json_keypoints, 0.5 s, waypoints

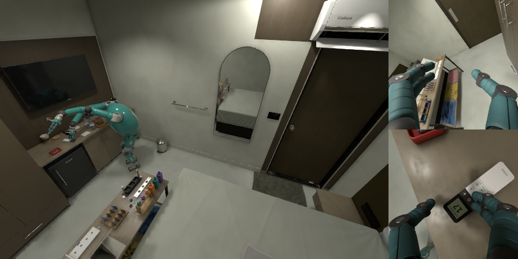R 671 -61 43, 40 11 -91, 29 -96 1, 69, tips 0 -44 145, 12 43 146, -12 43 146. L 672 462 508, 48 81 -33, 50 -56 -66, 70, tips 0 44 145, 12 -42 147, -12 -44 147. Base. Camera 154 2254 1414, -46 -68 -57, -84 54 2
{"right": {"points": [622.6, -74.6, 152.1, 657.8, -18.6, 42.5, 683.4, -104.3, 43.4], "thumb": [0.0, -43.6, 145.1], "index": [11.5, 42.8, 146.3], "middle": [-11.5, 43.1, 146.3]}, "left": {"points": [614.4, 364.3, 547.6, 694.3, 436.3, 478.0, 649.8, 487.0, 537.4], "thumb": [0.0, 44.0, 145.3], "index": [11.5, -42.5, 146.5], "middle": [-11.5, -43.6, 146.8]}, "base": [0.0, 0.0, 0.000]}

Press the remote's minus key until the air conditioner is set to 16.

{"right": {"points": [622.3, -74.9, 155.0, 657.5, -18.4, 45.5, 683.2, -104.6, 46.2], "thumb": [0.0, -43.9, 145.1], "index": [11.5, 43.4, 146.3], "middle": [-11.5, 42.9, 146.4]}, "left": {"points": [614.4, 364.3, 547.7, 694.5, 436.2, 477.9, 649.7, 487.1, 537.5], "thumb": [0.0, 44.5, 145.2], "index": [11.5, -42.8, 146.5], "middle": [-11.5, -44.1, 146.8]}}
